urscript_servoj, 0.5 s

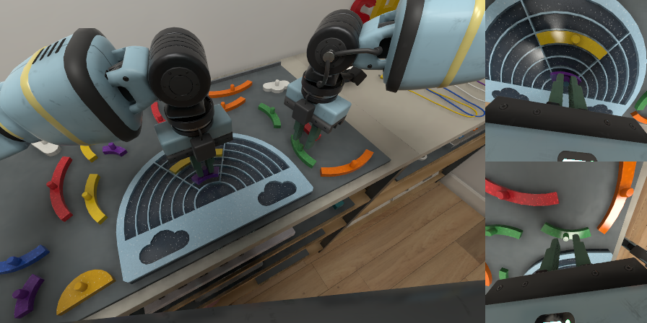R joints 136 35 -112 99 -78 76 -65, 524 -172 59, 1 0 -100, -82 -57 -1, 24. L joints 112 21 -79 105 86 -99 105, 455 47 68, 1 0 -100, 38 -92 1, 11. Torso joints 386. Base. Head -5 53. Camera 196 -6 421, 60 -5 -79, -9 -100 0
servoj([2.3702, 0.6022, -1.9548, 1.7266, -1.3565, 1.3275, -1.1301]) # right
rq_move(199) # right
servoj([1.9534, 0.3708, -1.3817, 1.8325, 1.5009, -1.7349, 1.8402]) # left
rq_move(229) # left
set_torso([0.386])
set_base([0.000, 0.000, 0.0000])
set_head([-0.0855, 0.9186])

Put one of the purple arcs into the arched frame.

servoj([2.3282, 0.5965, -1.9697, 1.7244, -1.3939, 1.2916, -1.1200]) # right
rq_move(254) # right
servoj([1.9176, 0.3771, -1.4050, 1.8335, 1.4600, -1.7069, 1.8230]) # left
rq_move(199) # left
set_base([0.000, 0.000, 0.0001])
